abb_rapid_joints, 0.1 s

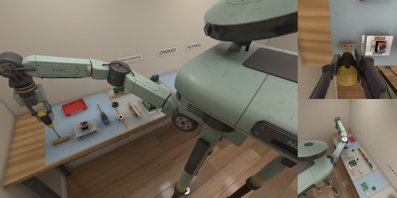R joints -13 107 -81 59 -80 106 90, 676 435 178, 0 0 -100, -26 -97 0, 31. Torso joints 593. Base. Camera 66 419 637, 53 -56 -64, -71 -70 3
MoveAbsJ [-13.2,106.6,-81.1,58.7,-79.8,106.1,89.7], vmax, fine, tool0;
g_MoveTo 30.6;
Set_torso [593.0];
Set_base [0.0,0.0,0.0];

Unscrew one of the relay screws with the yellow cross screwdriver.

MoveAbsJ [-14.5,108.5,-80.7,55.7,-79.2,108.0,88.5], vmax, fine, tool0;
g_MoveTo 0.0;
Set_base [-0.1,0.0,0.0];
